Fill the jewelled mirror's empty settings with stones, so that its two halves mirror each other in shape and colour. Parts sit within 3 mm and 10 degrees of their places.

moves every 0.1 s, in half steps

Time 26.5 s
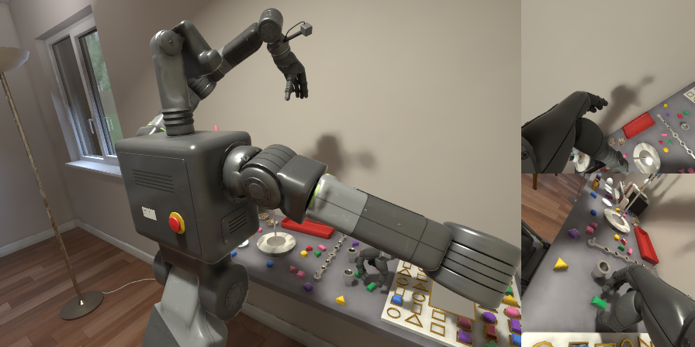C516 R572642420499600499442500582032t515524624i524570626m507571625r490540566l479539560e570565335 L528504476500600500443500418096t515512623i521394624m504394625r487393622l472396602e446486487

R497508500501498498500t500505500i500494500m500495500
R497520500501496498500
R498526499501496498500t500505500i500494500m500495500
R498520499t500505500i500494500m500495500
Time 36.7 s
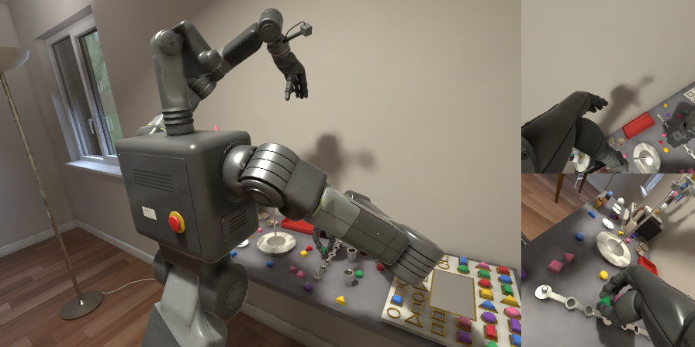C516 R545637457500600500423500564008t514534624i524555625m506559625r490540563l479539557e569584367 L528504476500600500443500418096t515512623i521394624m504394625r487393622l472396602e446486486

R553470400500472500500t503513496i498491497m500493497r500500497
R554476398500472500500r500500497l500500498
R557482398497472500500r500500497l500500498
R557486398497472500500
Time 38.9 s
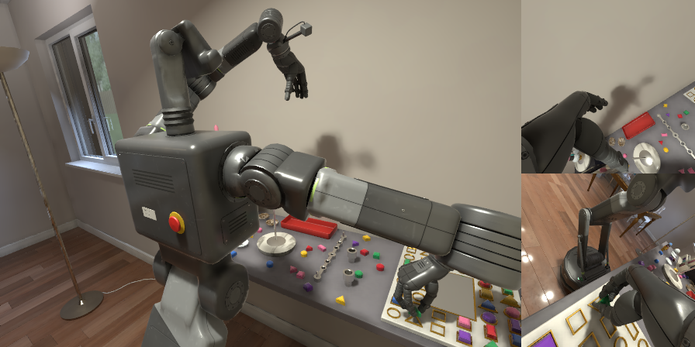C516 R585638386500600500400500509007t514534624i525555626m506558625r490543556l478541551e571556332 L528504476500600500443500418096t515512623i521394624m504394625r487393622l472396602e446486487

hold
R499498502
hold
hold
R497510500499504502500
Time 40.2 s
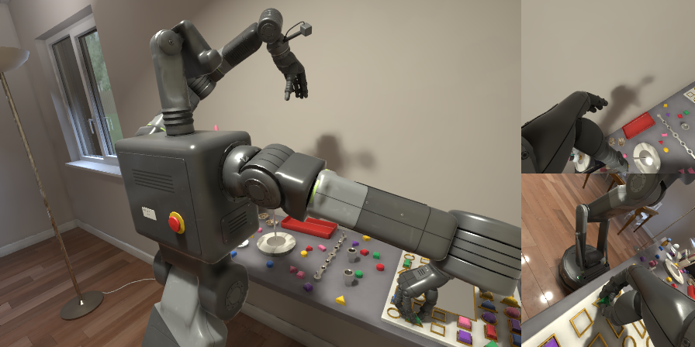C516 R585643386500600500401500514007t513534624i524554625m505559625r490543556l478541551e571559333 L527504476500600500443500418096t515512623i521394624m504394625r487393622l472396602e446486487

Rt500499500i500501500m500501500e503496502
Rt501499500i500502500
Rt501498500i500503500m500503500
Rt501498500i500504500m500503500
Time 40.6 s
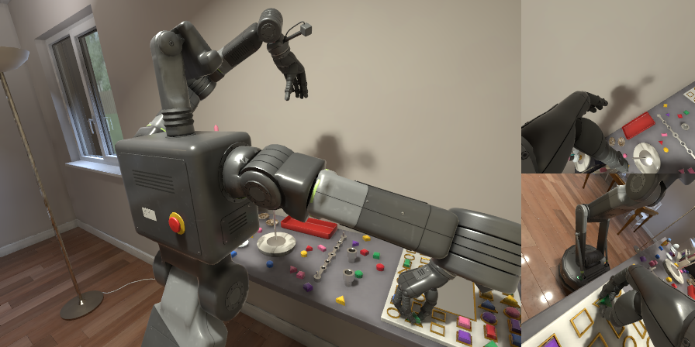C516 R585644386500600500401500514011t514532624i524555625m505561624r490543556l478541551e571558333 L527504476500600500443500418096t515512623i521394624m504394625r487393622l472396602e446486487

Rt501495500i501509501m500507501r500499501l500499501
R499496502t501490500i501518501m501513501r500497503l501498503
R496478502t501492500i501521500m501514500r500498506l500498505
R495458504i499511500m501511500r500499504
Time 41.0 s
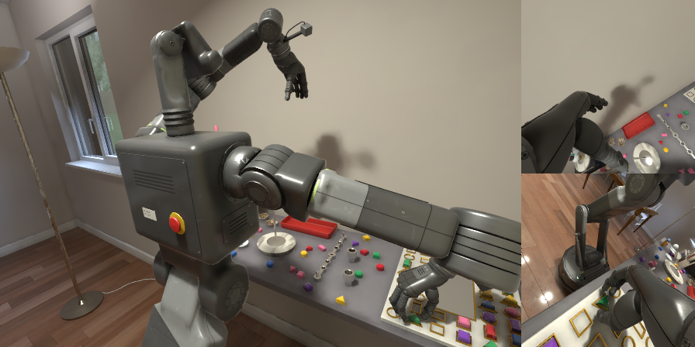C516 R585642386500600500401500513036t515523624i525574625m506574625r490540561l478539555e572558333 L528504476500600500443500418096t515512623i521394624m504394625r487393622l472396602e446486487

R483450510i499501500m501500500r500500503
R467460518i499497500m500496500r500500502l501500502
R444476531i499497500r500500502
R426490542m500498500r500500502l501500502
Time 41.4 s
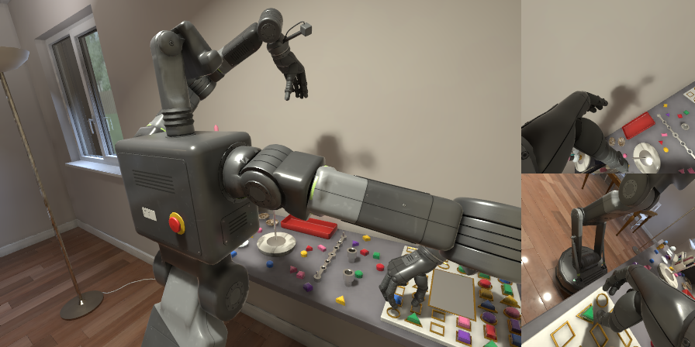C516 R578635390500600500401500513035t515522624i524572625m506572625r490540563l479539557e572553331 L527504476500600500443500418096t515512623i521394624m504394625r487393622l472396602e446486487

R412496551r500500502l500500502
R405498554r500500502
R404498555503500500500r500500502l500500501
R405502554
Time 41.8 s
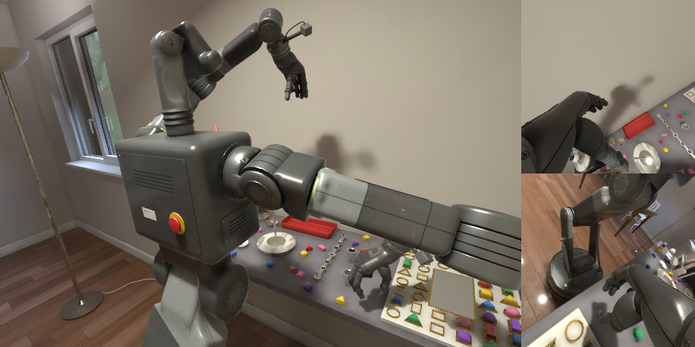C516 R560635401500600500401500513034t515522624i523572625m507572625r490540566l479539559e572556332 L527504476500600500443500418096t515512623i521394624m504394625r487393622l472396602e446486487

R410510550
R419522544
R442532534500498500500
R464536521
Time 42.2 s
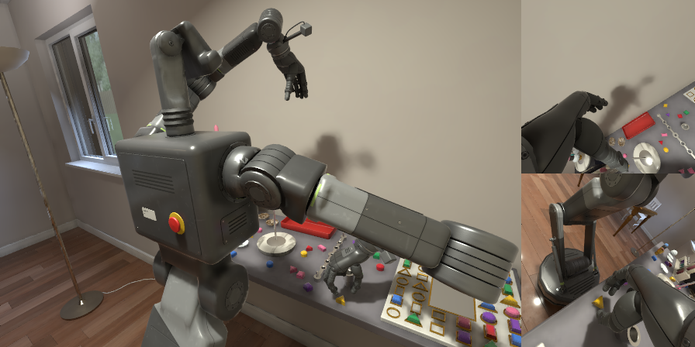C516 R546640409500600500401500513034t515522624i523572625m507572625r490540566l479539559e571565337 L527504476500600500443500418096t515512623i521394624m504394625r487393622l472396602e446486486

R484524508
R493510502
hold
hold
hold
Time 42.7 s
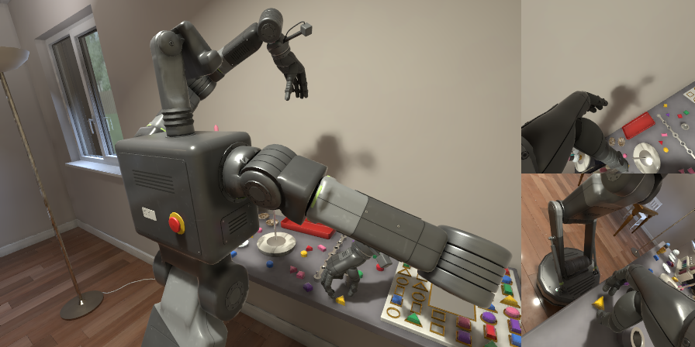C516 R545643409500600500401500513034t515522624i523572625m507572625r490540566l479539559e570568338 L528504476500600500443500418096t515512623i521394624m504394625r487393622l472396602e446486486

R500510500t500504500i500496500m500496500
R500520500499498502500
R498526499t500504500i500495500m500496500
R498520499t500504500i500495500m500496500
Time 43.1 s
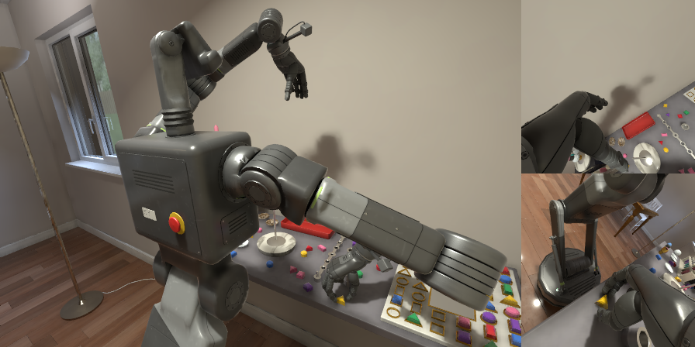C516 R545646409499600500401499512025t515526624i523567625m507567625r490540566l479539559e570570339 L528504476500600500443500418096t515512623i521394624m504394625r487393622l472396602e446486486

Rt500504500i500495500m500496500
R497502500t500504500i500495500m500496500
Rt500504500i500495500m500495500
Rt500504500i500495500m500495500
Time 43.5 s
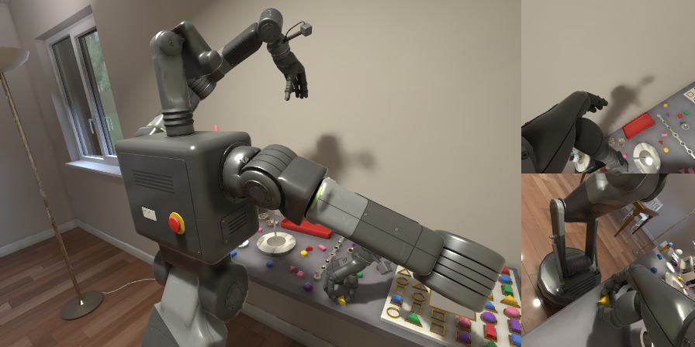C516 R545647409499600500401499512015t515531624i523560625m507562625r490540566l479539559e569571339 L527504476500600500443500418096t515512623i521394624m504394625r487393622l472396602e446486486

Rt500504500i500495500m500495500
Rt500499500i500495500m499500500
Ri500494500m500501500
Ri500493500
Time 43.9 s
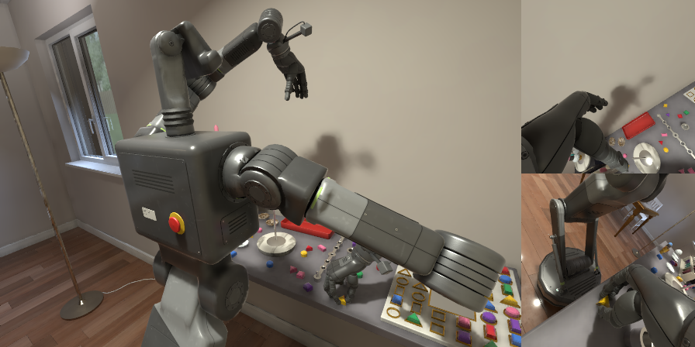C516 R545647409499600500401499512013t515530625i524556626m506561625r490540566l479539559e569571339 L527504476500600500443500418096t515512623i521394624m504394625r487393622l472396602e446486486

Rt500504499i500498499m500498499
R499494502t500509498i499497498m500496499r500500498l500500499
R500476503r500500497l501500497
R505456504t501509498i499496498m500496499r500500497
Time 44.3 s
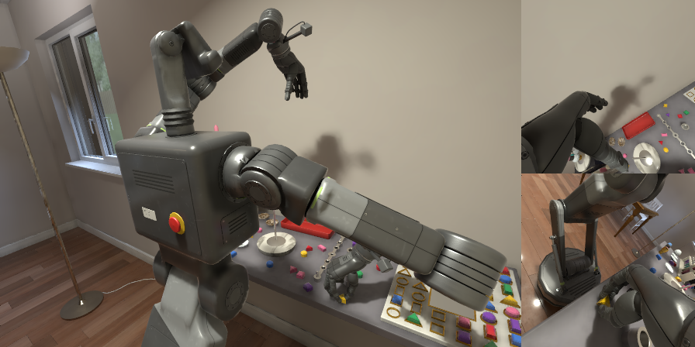C516 R545645409499600500401499512010t515532624i524555626m506560626r490540564l479539557e570571339 L528504476500600500443500418096t515512623i521394624m504394625r487393622l472396602e446486486

R521450508t501509498i498495498m500495498r500500497l501501497
R542456517t501510498r500500497
R568466529r500500497l500500498
R588474536500498500500i499495498r500500497l500500498
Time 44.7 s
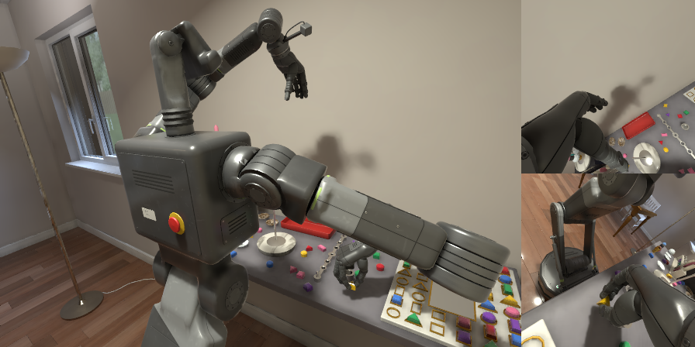C516 R555637413499600500401499512010t514532625i523555625m507560625r490540560l479540555e571568341 L527504476500600500443500418096t515512623i521394624m504394625r487393622l472396602e446486486

R597482540l500500498e511512548
R602484541t502509497r500501497l500501498
R602486541t502511496m499494497l500501498
R602488541t502510497
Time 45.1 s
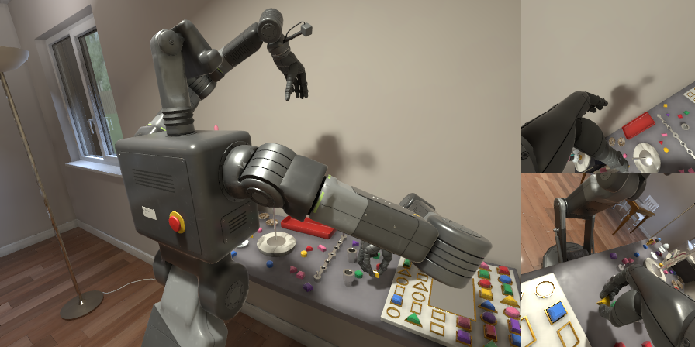C516 R575635421499600500401499511009t515533624i524555625m506560625r491541557l479541552e573571351 L528504476500600500443500418096t515512623i521394624m504394625r487393622l472396602e446486487

R600490540500498497500t502511497i499494498r499501499l500501499
R600492540t502513496m500494497
R597498540500498497500i498493497r499501499
R588506536t501514496i498492497m500493497r500502499
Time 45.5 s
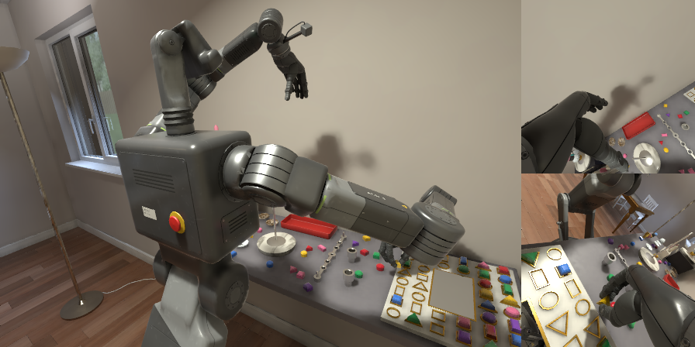C516 R593634428499600500401499510008t515533624i524555625m506559624r490542556l478542551e575573368 L528504476500600500443500418096t515512623i521394624m504394625r487393622l472396602e446486487

R564518525500498497500
R539526514
R516520505500498497500
R504508501t502512497i498494498m500494498
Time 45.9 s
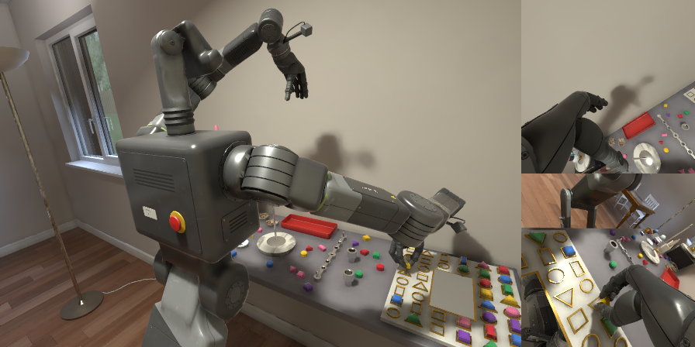C516 R603638432499600500400499509008t515533624i524555625m506559625r490543556l478542551e574572383 L528504477500600500443500418096t515512623i521394624m504394625r487393622l472396602e446486487

Rt501509497i499495498m500495498
hold
Rm500495498
hold
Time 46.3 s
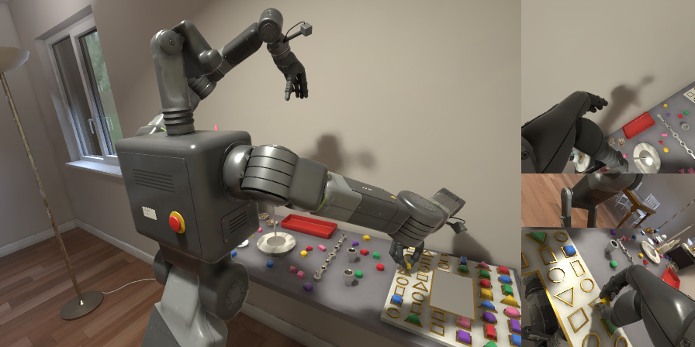C516 R603638432500600500400500509009t515533624i524554625m506559625r490543556l478542551e574572383 L528504476500600500443500418096t515512623i521394624m504394625r487393622l472396602e446486487

hold
R496496499
hold
hold
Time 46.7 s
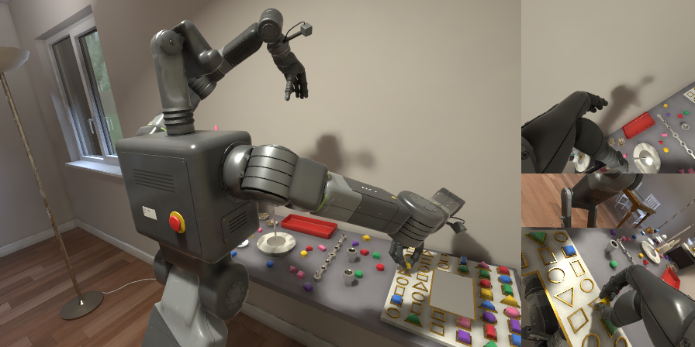C516 R602638432500600500400500509009t515533624i524554625m506559625r490543556l478542551e574572383 L528504476500600500443500418096t515512623i521394624m504394625r487393622l472396602e446486487

hold
R497510498500508500500
R494520498500514500500
R494526498500512500500
R496520499
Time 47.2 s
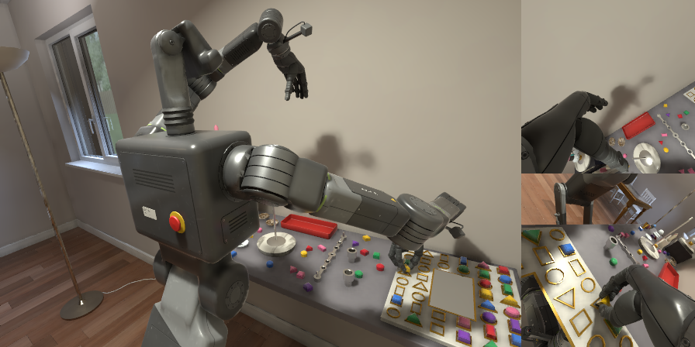C516 R602642431500600500401500515009t515533624i524554625m506559625r490543556l478542551e574573382 L528504476500600500443500418096t515512623i521394624m504394625r487393622l472396602e446486487

hold
R498502499
hold
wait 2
R497498500t501505499i499498499m500497499
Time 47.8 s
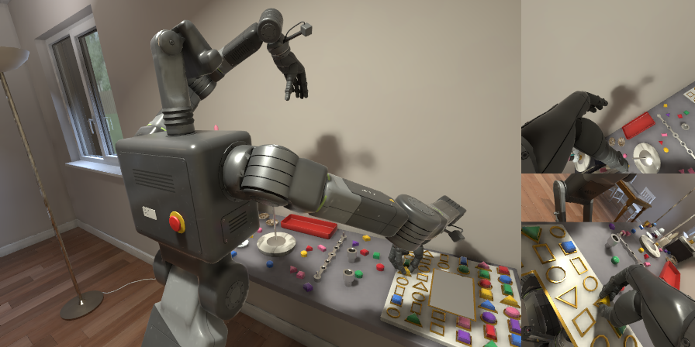C516 R602643431500600500401500516009t515533624i524555625m506559625r490543556l478542551e573574383 L528504476500600500443500418096t515512623i521394624m504394625r487393622l472396602e446486487

Rt500501500i500500501m500499500
Rt500499500i500501500m500501500
R496498499t500499500i500501500m500502500
Rt500498500i500502499m500503500
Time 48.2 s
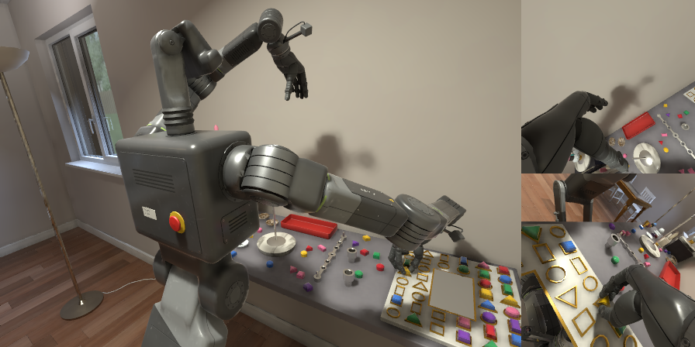C516 R602644431500600500401500515012t514531624i525556626m506560625r490543556l478542551e573574383 L528504476500600500443500418096t515512623i521394624m504394625r487393622l472396602e446486487

Rt500497500i500503500m500503500
Rt500492500i500514500m500510501r500498504l500499501
R496494499t500489500i499517500m500517500r500499503l501498505
R492478501t501492500m500517500r500498507l500499504
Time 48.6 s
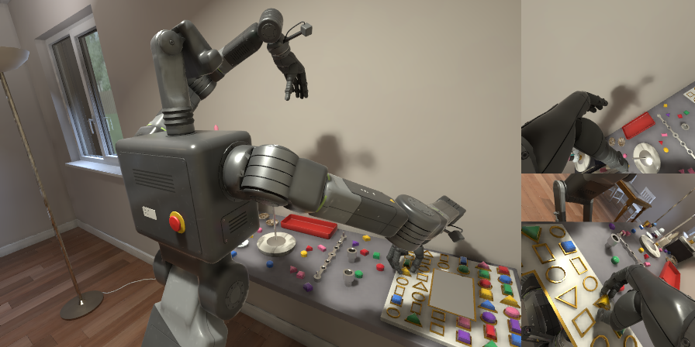C516 R602644431500600500401500516030t514524624i524568625m506570625r490542559l478540553e573574383 L528504476500600500443500418096t515512623i521394624m504394625r487393622l472396602e446486487

R482462507i499506500m500506500l500499503
R457458518i500501500m500498500r500500504l500500502
R429468532r500500502e502504461
R404478541500502500500m500497500r500500502l501500502e498510466
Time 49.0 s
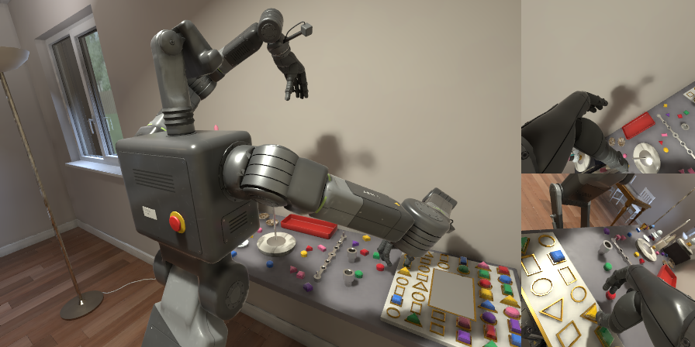C516 R597638434500600500401500515040t515520624i524574625m506576625r490541564l478540556e574574376 L528504476500600500443500418096t515512623i521394624m504394625r487393622l472396602e446486487

R395484546e494514478
R389486552500502500500l500500502
R386488555500502500500r500500501
R389488554500504500500
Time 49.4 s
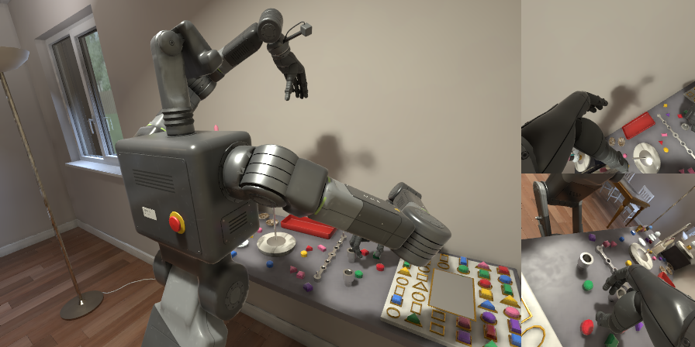C516 R574635444501600500401501517039t515520624i524574625m506574625r490541566l478540559e572577374 L528504476500600500443500418096t515512623i521394624m504394625r487393622l472396602e446486487

R392492554502506501500
R391494556502506501500l501499501
R391498556502506501500
R391500558500506500500e480522540
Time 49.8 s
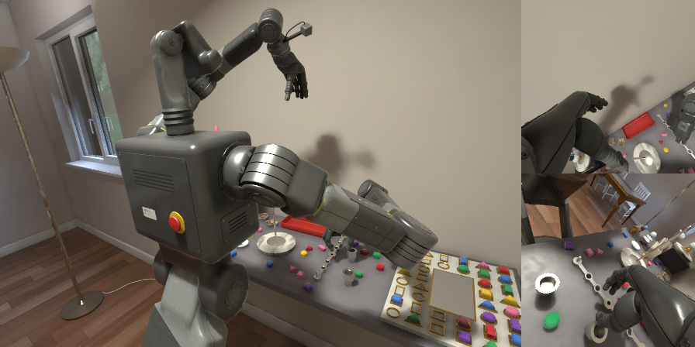C516 R556634454500600500402500520039t515520624i524574625m506574625r490541566l479539560e569582378 L528504476500600500443500418096t515512623i521394624m504394625r487393622l472396602e446486486

R391506558500508500500
R394514558500510500500
R399524552502510501500
R423532540502508501500
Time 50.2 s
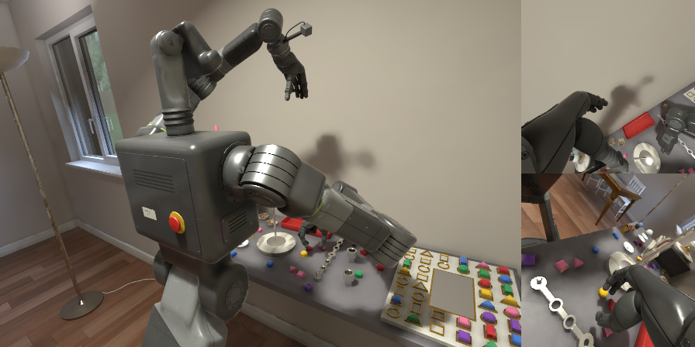C516 R536636465500600499403500526039t515520624i524574625m506574625r490541566l479539560e563588388 L528504477500600500443500418096t515512623i521394624m504394625r487393622l472396602e446486486

R445536526502506501500
R472526514
R489510504501502498500
hold
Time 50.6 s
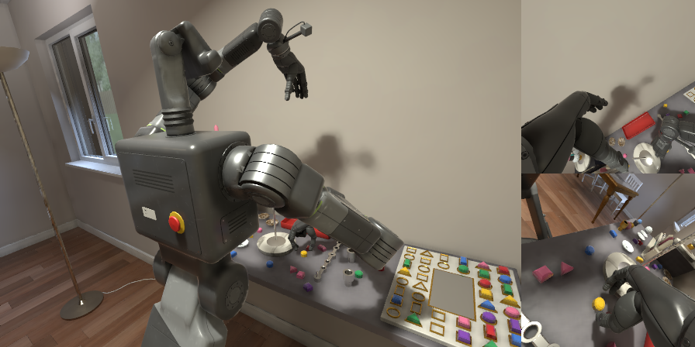C516 R526642470500600500404500529039t515520624i524574625m506574625r490541566l479539560e560591391 L528504476500600500443500418096t515512623i521394624m504394625r487393622l472396602e446486486

R498498499
R498498499500500500500
hold
R498500499t500503500i500497500m500498500
R498510499t500505500i500495500m500496500
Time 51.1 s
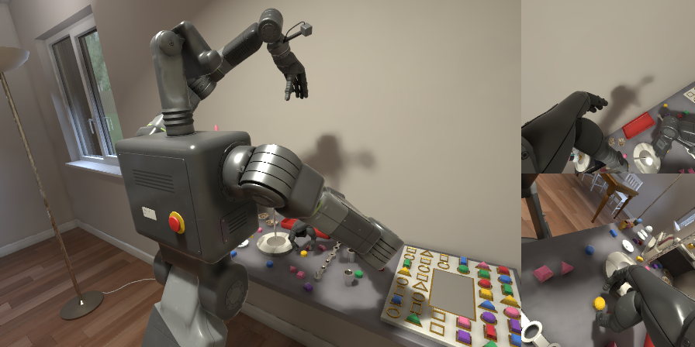C516 R527642470500600500404500529038t515520624i524573625m506573625r490541566l479539560e560591390 L528504476500600500443500418096t515512623i521394624m504394625r487393622l472396602e446486486

R498520499499500502500i500495500m500496500
R498524499t500505500i500495500m500496500
R498520499t500504500i500495500m500496500
R498512499t500504500i500495500m500496500
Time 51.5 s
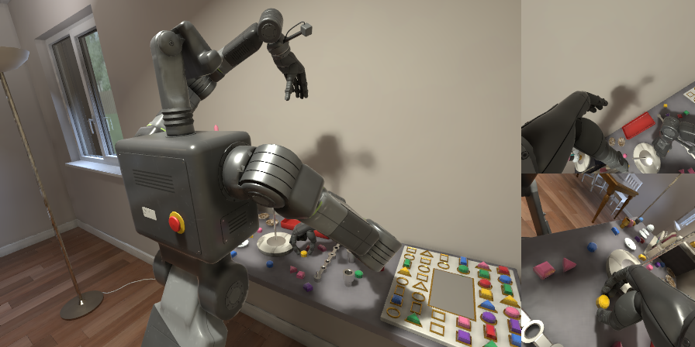C516 R527647470499600499404500529026t515526624i524566625m506568625r490541566l479539560e558592391 L528504476500600500443500418096t515512623i521394624m504394625r487393622l472396602e446486486

Rt500504500i500495500m500496500
Rt500504500i500495500m500496500
Rt499500500i500499500m501496500
Rt500501499i500498499m501500500
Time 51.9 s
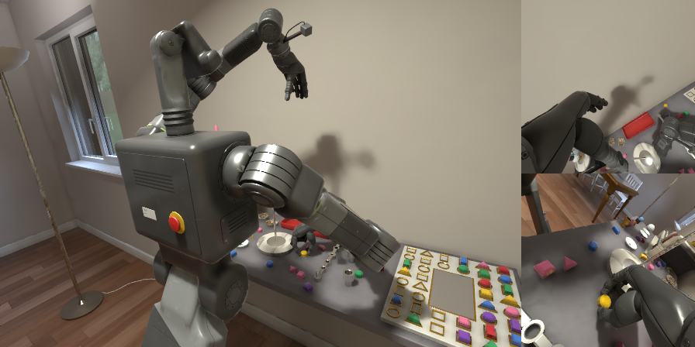C516 R527647470499600500404500529020t515528625i524563626m506564625r490541566l479539560e558593391 L528504476500600500443500418096t515512623i521394624m504394625r487393622l472396602e446486486

Rt500507498i499496499m500499499r500500499l500500499
Rt501513497i499494499m499497499r500500497l500500497
R498494499m499496498l501500497
R501480496i499494498r500500497
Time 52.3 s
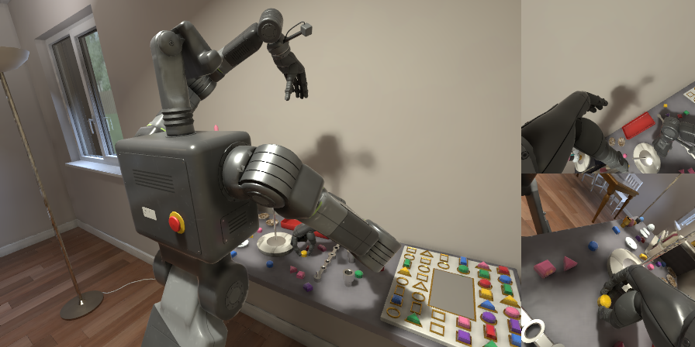C516 R527647470499600500404500529018t515530624i524562626m506564625r490541564l479539557e558592390 L528504476500600500443500418096t515512623i521394624m504394625r487393622l472396602e446486486

R504462488501498498500m500495498r500500497l501501497
R518454466500494500500i499493498
R534456441500490500500r500500497l500500498
R550462420500486500500t502512497r500500497l500500498
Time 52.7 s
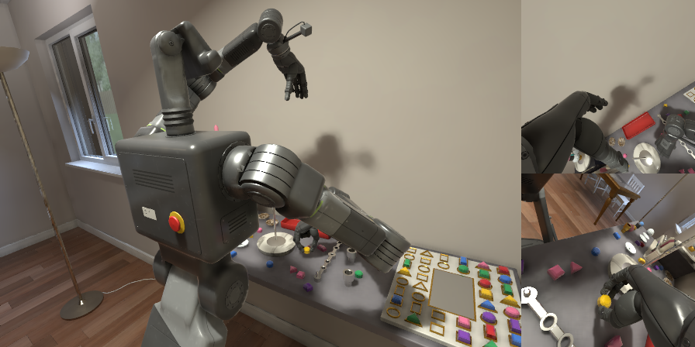C516 R530640464500600500403500526018t515530624i524562626m506564625r490540561l479540555e562590385 L527504477500600500443500418096t515512623i521394624m504394625r487393622l472396602e446486486

R553466410500484500500t502513496i498492497m500494498l500500498
R555472406500484500500t502514496r500501497l500501498
R557476408500484500500
R558480406497484500500l500501499
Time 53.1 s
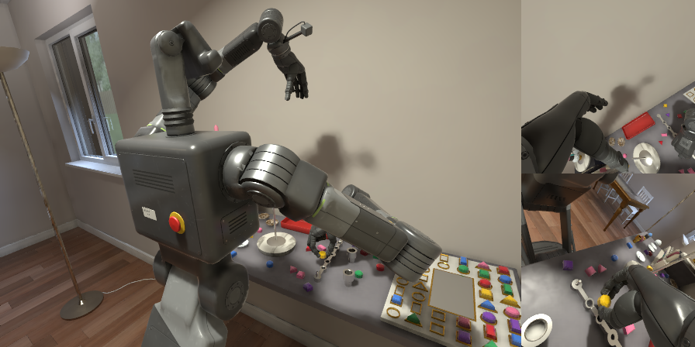C516 R542634446500600501401500516018t515530624i524562625m506563625r490541557l479540552e569584370 L528504476500600500443500418096t515512623i521394624m504394625r487393622l472396602e446486486

R558482406497484500500r499501499l500501499e524454425
R559486404498484499500
R561490406500484500500
R559494404500484500500r500501499l500501500
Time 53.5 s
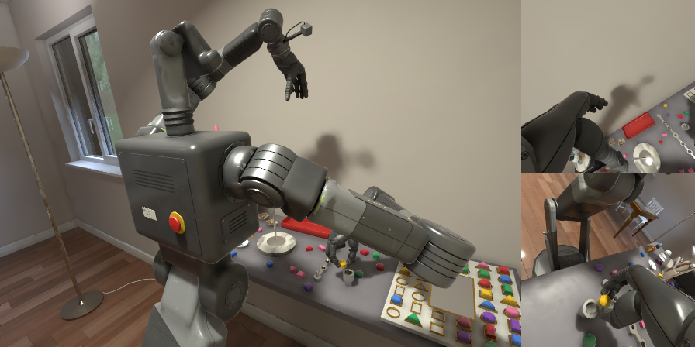C516 R554632428500600500400500505018t515530624i524562625m506563625r490542556l478541551e573575355 L528504476500600500443500418096t515512623i521394624m504394625r487393622l472396602e446486486

R559500404497484500500
R558504406498482499500
R559508404498482499500
R556512405500482500500
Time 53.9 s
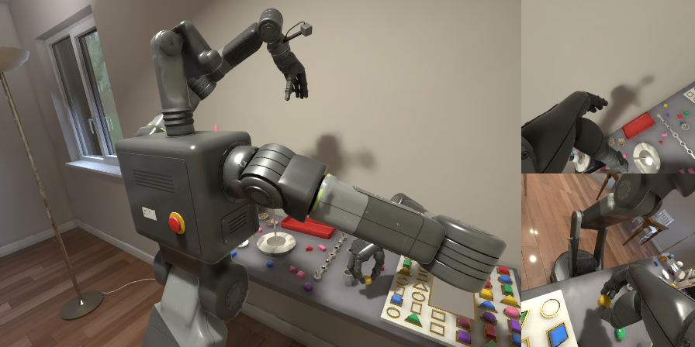C516 R564633412500600500400500495018t515530624i524562625m506563625r490543556l478542551e573566343 L528504476500600500443500418096t515512623i521394624m504394625r487393622l472396602e446486487

R552518411500484500500
R542522427500486500500
R531522446498490499500
R516516472498494499500
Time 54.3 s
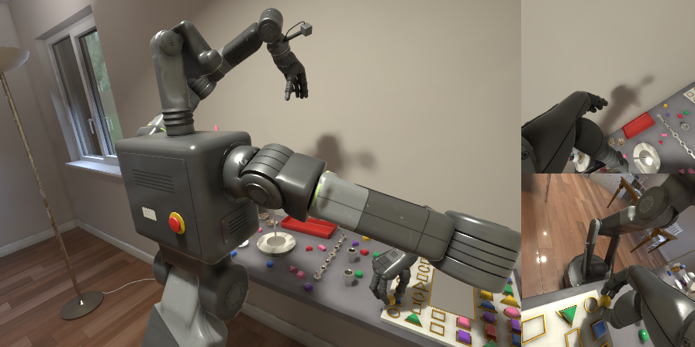C516 R574637395500600500401500484018t515530624i524562625m506563625r490543556l478542551e572561337 L528504476500600500443500418096t515512623i521394624m504394625r487393622l472396602e446486487

hold
hold
R497496500
hold
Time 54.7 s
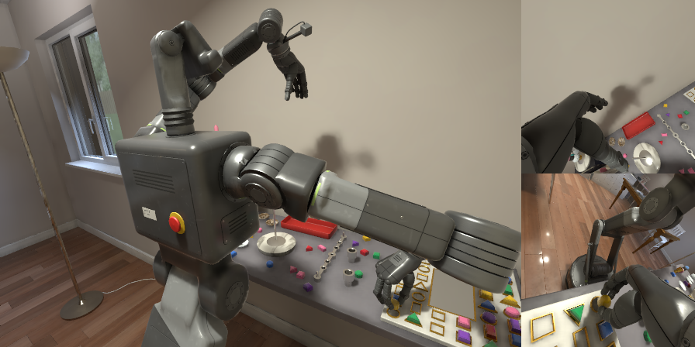C516 R575638393500600500401500483018t515530624i524562625m506563625r490543556l478542551e572561337 L528504476500600500443500418096t515512623i521394624m504394625r487393622l472396602e446486487

R498504499500504500500
R497516500500510500500
R497524500500512500500
R496524502500508500500
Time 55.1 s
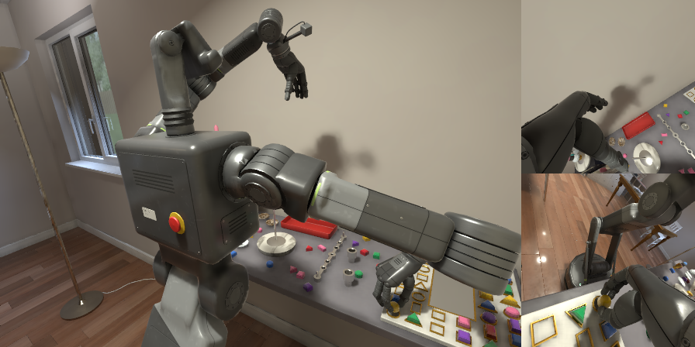C516 R575641393500600500401500488018t515530624i524562625m506563625r490543556l478542551e572562337 L528504476500600500443500418096t515512623i521394624m504394625r487393622l472396602e446486487

R497516500
hold
hold
R497498500
hold
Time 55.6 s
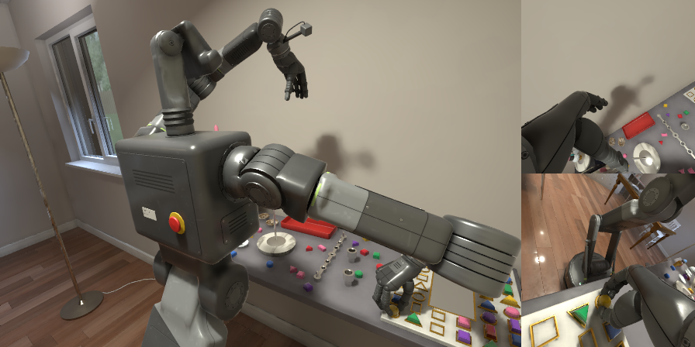C516 R575643393500600500401500489018t515530624i524562625m506563625r490543556l478542551e572563337 L528504476500600500443500418096t515512623i521394624m504394625r487393622l472396602e446486487

Rt502511497i499494498m500496498
R499498502t501504499i500498499m500499499
R499500502t500499500i500501500m500501500
Rt500499500i500501500m500501500
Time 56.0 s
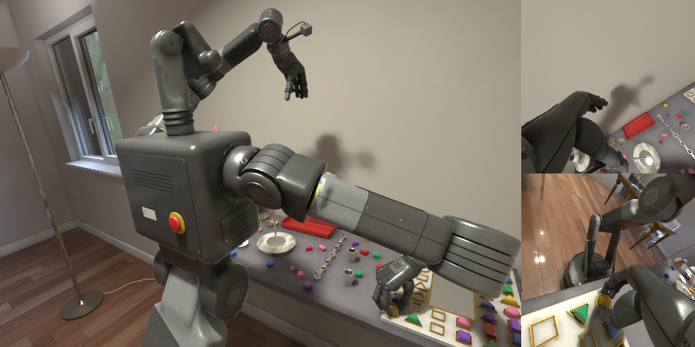C516 R575644393500600500401500489021t515528624i524563625m506564625r490543556l478542551e572563337 L528504476500600500443500418096t515512623i521394624m504394625r487393622l472396602e446486487

Rt500498500i500502500m500502500
Rt500498500i500502500m500503500
Rt500495500i500507500m500506501r500499501l500499501
Rt500490500i500512500m500511501r500497503l500500503
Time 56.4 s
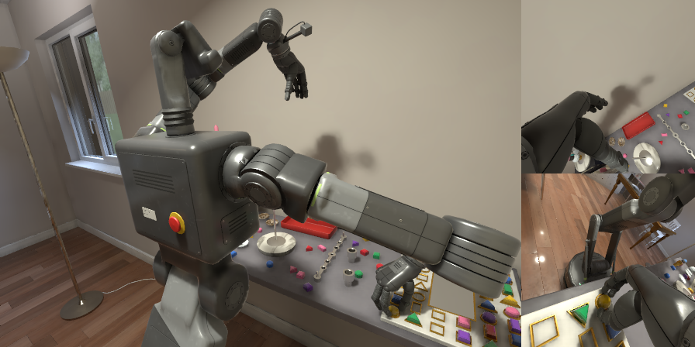C516 R575644393500600500401500489029t515524624i524569625m506569625r490542557l478542552e572563337 L528504476500600500443500418096t515512623i521394624m504394625r487393622l472396602e446486487

R497494500t500490500i500511500r500498506l500499504
R492478501m500506500l501498506
R482462507500498500500r500500503
R457462520501494498500r500500502l500500502
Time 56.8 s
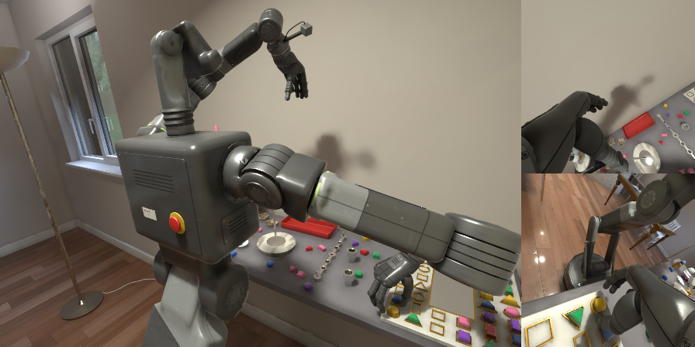C516 R573639394500600500401500488046t515516624i524577625m506577625r490540562l478540558e572562336 L528504476500600500443500418096t515512623i521394624m504394625r487393622l472396602e446486487

R429472534500488500500r500500502l500500502
R404484548500484500500r500500502
R395490554500484500500r500500502e502532531
R391492558500484500500r500500502l501499501
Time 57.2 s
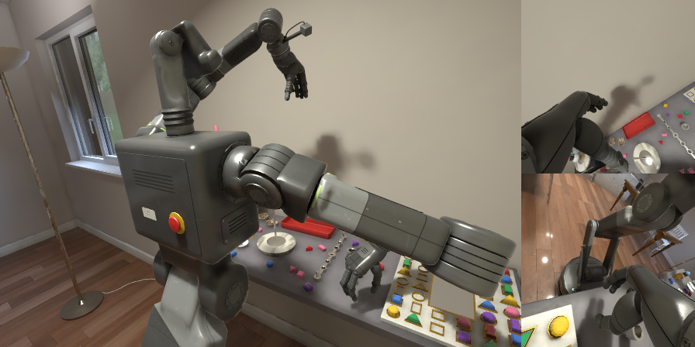C516 R555637403500600500402500478047t515516624i524577625m506577625r490540565l478540559e572565340 L527504476500600500443500418096t515512623i521394624m504394625r487393622l472396602e446486487

R391492558500484500500
R390492560500484500500
R392490561500486500500
R392490561500486500500
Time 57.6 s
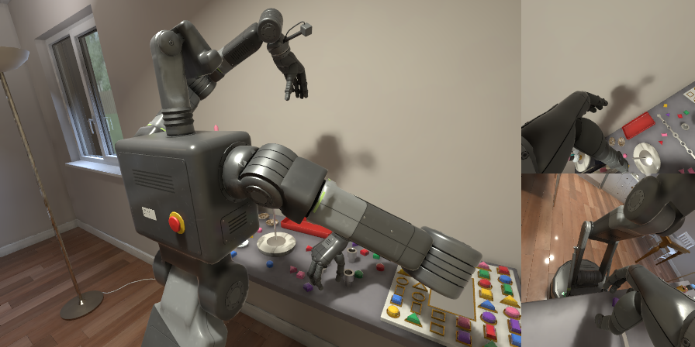C516 R534635415501600500405501468047t515516624i524577625m506577625r490540566l479539560e571576351 L528504476500600500443500418096t515512623i521394624m504394625r487393622l472396602e446486487

R392492561500486500500
R393492562502486501500
R392492564502488501500
R392492567502488501500
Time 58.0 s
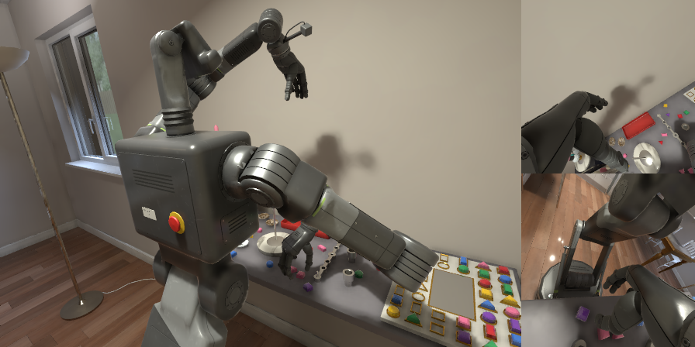C516 R514634427501600500408501460047t515516624i524577625m506577625r490540566l479539560e566588369 L528504476500600500443500418096t515512623i521394624m504394625r487393622l472396602e446486486

R394494565500488500500
R395494566500488500500
R397494568500490500500
R397496570500490500500
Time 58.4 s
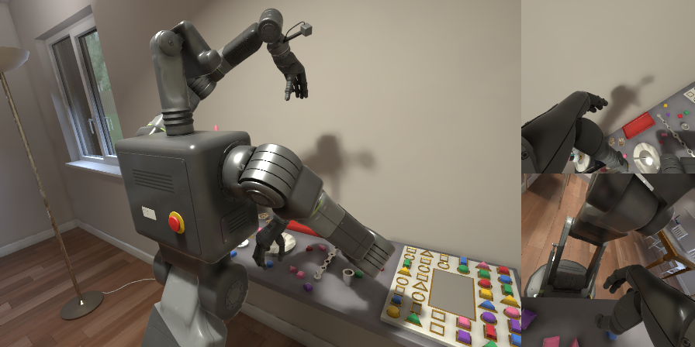C516 R494633441501600500412500453047t515516624i524577625m506577625r490540566l479539560e555596390 L528504476500600500443500418096t515512623i521394624m504394625r487393622l472396602e446486486

R398496573502490501500
R399500574502492501500
R401502578502492501500
R408506583500492500500
